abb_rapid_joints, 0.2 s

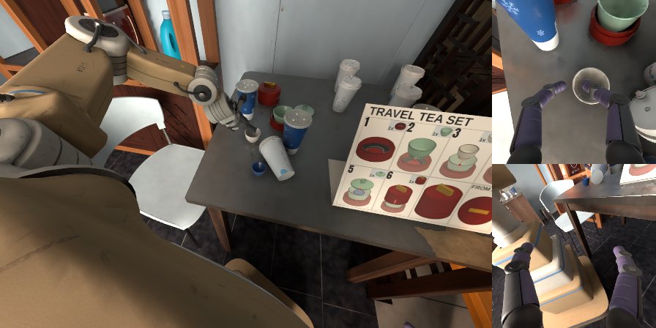R joints -19 55 -1 101 -64 37 120, 219 -241 779, 11 95 -27, 89 -22 -40, 126, tips 0 -74 146, 0 74 147. L joints 100 55 -122 104 -39 -34 -132, 525 396 812, 63 11 -77, 17 -99 0, 24, tips 0 20 146, 0 -20 146. Torso joints 424. Base. Camera 87 47 1287, 49 39 -78, 62 -78 0
T_ROB_R: MoveAbsJ [-18.8,55.0,-1.2,101.3,-64.3,37.1,119.6], vmax, fine, tool0;
T_ROB_R: g_MoveTo 126.1;
T_ROB_R: Set_thumb [0.0,-74.4,146.1];
T_ROB_R: Set_index [0.0,73.7,146.7];
T_ROB_L: MoveAbsJ [100.0,55.3,-122.0,103.8,-38.7,-33.8,-131.5], vmax, fine, tool0;
T_ROB_L: g_MoveTo 23.7;
T_ROB_L: Set_thumb [0.0,20.3,146.3];
T_ROB_L: Set_index [0.0,-20.0,146.5];
Set_torso [424.2];
Set_base [0.0,0.0,0.0];

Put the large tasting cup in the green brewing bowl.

T_ROB_R: Set_index [0.0,73.6,146.8];
T_ROB_L: MoveAbsJ [98.3,55.1,-122.3,102.9,-36.4,-34.4,-132.7], vmax, fine, tool0;
T_ROB_L: Set_thumb [0.0,20.8,146.4];
T_ROB_L: Set_index [0.0,-20.6,146.5];
Set_base [-0.1,0.0,0.0];
